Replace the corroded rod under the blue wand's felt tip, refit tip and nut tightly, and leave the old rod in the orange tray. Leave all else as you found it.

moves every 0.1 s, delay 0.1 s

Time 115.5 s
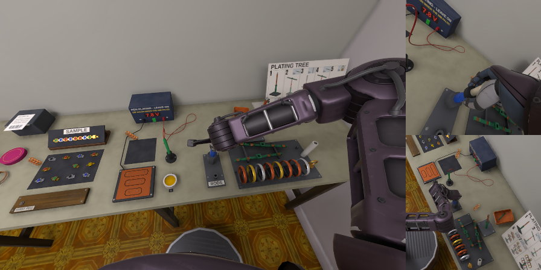C551 R506609326499600499515501599023t512522604i520557605m506558605r492534555l482533550e567536299 E507551

R500499499500563498500i499492498e425465502
R500499500500563499500i499491498m500491497r500500498l501500498e438479499
R500499499501563499500r500500498e449491498
R500499499500561500500r500500498l500500498e458496497
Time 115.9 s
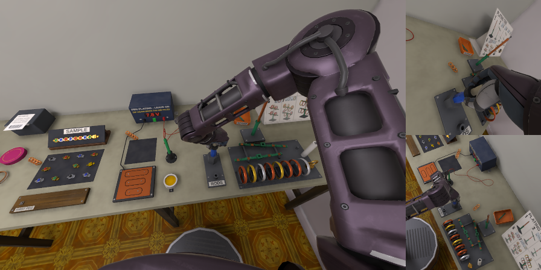C551 R507609326500600499584500554021t513523604i520556605m505558605r492534552l483533547e540523302 E507551

R500499498500553500500e466497496
R499499499500543500500i498493498r500500498l500500498e474499496
R499499498500525500500
hold
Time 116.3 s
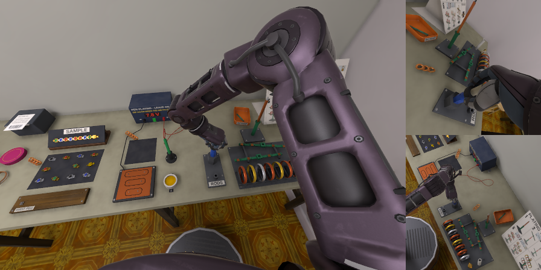C551 R507609326500600500600500490021t513523604i520555605m506557605r492533550l482533545e526522300 E507551

Rt501513497i499494498m499493498r500501498l500501499
Rt500510498i500495499m499495499
R499499499m500495498l500501499
R499499499500500500500t500506499i500498500m500497499
Rt500501500i499500500m501500500r500499501l500499501
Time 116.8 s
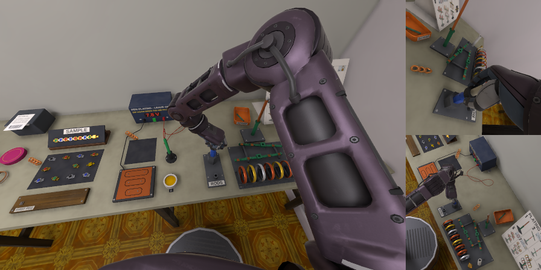C551 R507609326500600500599500486022t513522604i520556605m505557605r492534548l482534544e525522300 E507551

R500499499500493500500t500498500i499502500m500502500l500499501
R500499499500478500500t500496500i499504500m500504500e510498501
R500499499500461500500t500496500i500504500m500504500e522499503
R501500498500448500500e533502504
